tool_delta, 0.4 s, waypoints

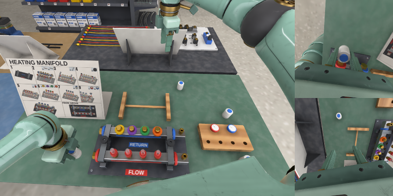R 77 311 526, 0 100 1, 21 1 -98, 53. L -279 525 145, -1 100 0, 5 0 100, 35. Base. Camera 631, 0 79 61, 100 0 0

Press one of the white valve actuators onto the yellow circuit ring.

R500500500500500500500 L394577437500499500490 B500500500
